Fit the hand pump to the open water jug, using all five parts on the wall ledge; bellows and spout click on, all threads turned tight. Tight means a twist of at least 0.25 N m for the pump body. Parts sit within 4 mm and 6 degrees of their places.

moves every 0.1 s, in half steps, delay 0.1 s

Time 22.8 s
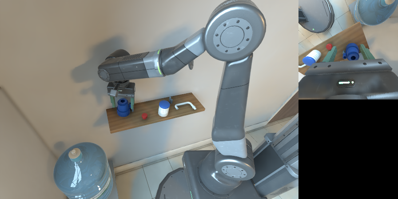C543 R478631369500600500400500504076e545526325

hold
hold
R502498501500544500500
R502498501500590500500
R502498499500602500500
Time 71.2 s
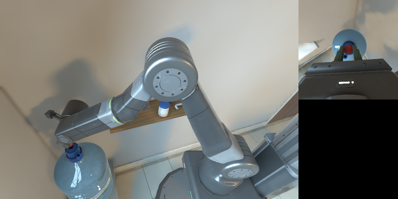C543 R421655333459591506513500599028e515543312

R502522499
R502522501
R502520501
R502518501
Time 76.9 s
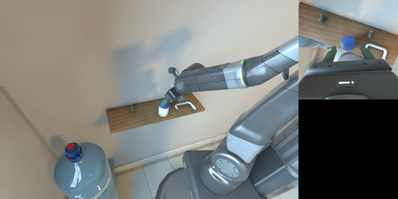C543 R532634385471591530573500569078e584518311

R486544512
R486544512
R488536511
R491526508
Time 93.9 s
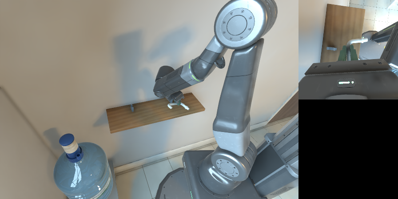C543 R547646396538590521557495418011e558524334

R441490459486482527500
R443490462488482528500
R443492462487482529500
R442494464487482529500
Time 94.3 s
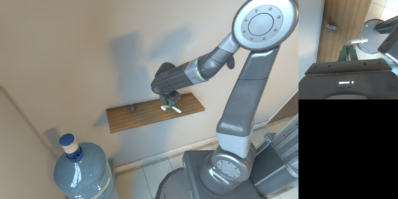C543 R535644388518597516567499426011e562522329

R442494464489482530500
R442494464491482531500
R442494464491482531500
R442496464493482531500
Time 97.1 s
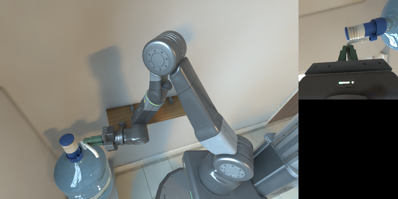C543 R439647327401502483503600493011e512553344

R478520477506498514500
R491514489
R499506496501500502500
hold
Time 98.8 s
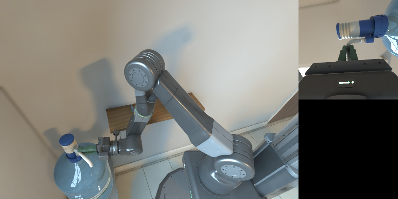C543 R435655324402496483497600496011e502564345

hold
hold
R502506499
R502514499
R501516498499500498500
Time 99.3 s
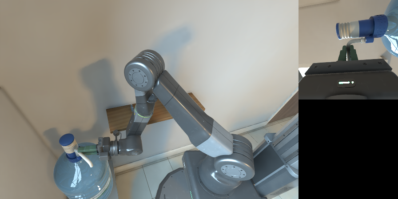C543 R435656324402496483497600496011e501566346

R502512499500500494500
R502518499499498489500
R502522499
R502522499499500489500
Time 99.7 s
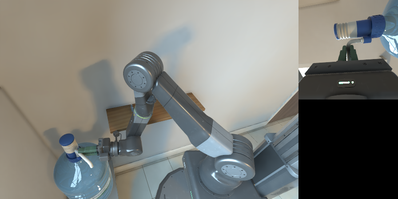C543 R435657324402497482497600495011e501566346

hold
hold
R502514499502500494500
R502506499503500497500
R502500499502500501500
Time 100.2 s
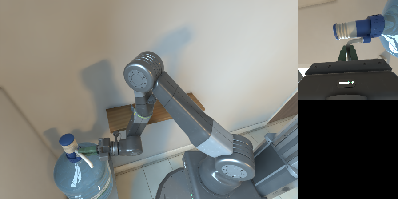C543 R435657324402497482497600495011e501566346

R502494499503500503500
R502494499
R502494499501500502500
hold
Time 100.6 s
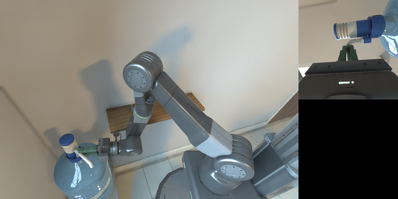C543 R435657324402496482497600496011e501566346

hold
R502494499501500502524
hold
hold
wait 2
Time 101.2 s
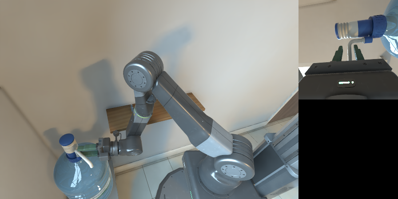C543 R435656324402495482496600497035e501566346

hold
hold
hold
R520500502
R540500506
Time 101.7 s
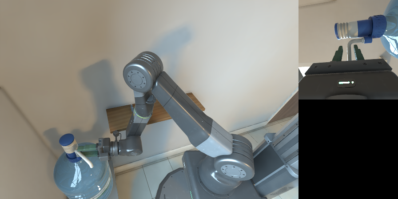C543 R436656324402495482496600497035e501566346

R560496510
R572490511
R570480511
R558474509
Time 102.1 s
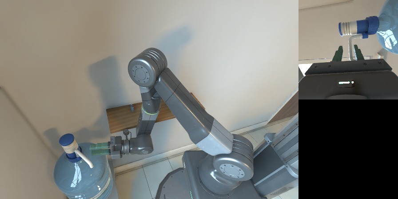C543 R451654327402495482496600497035e506564353

R546476506
R534480504
R518486501
R508494500
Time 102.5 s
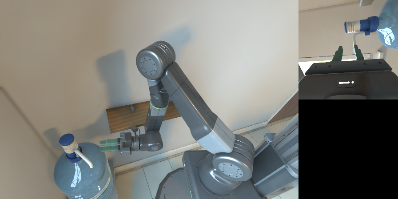C543 R458650328402495482496600497035e511561356

hold
hold
hold
hold
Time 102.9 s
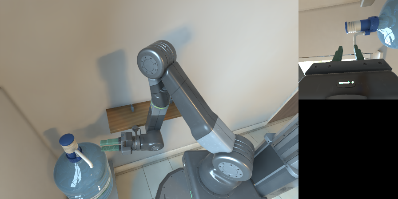C543 R459650328402495482496600497035e511560356

hold
hold
hold
hold
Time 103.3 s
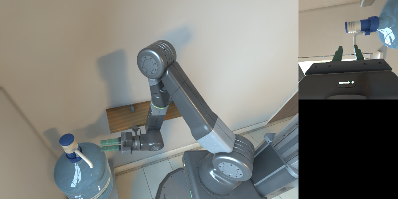C543 R459650328402495482496600497035e511560356

done
